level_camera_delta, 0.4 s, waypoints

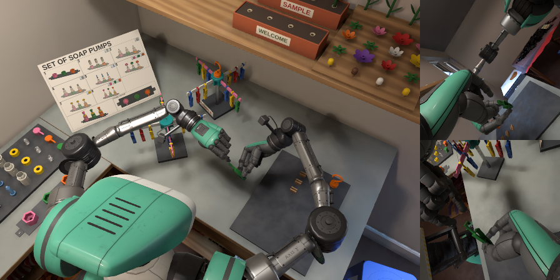R 103 1000 576, -47 48 -74, -46 59 67, 2, tips 16 35 124, 16 59 126, 7 45 63, -10 43 56, -22 42 51. L 41 936 594, 61 75 -26, -44 60 67, 9, tips 15 -30 125, 15 -64 125, 7 -43 74, -10 -40 66, -22 -39 59. Base. Camera 1181, 0 82 58, 100 0 0

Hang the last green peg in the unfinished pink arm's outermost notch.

R500500500500500500498t501511496i502488496m500500500r500500500l501499501 L517514490501497504499t500499500i500500500m500500500r500500500l500500500 B500500500
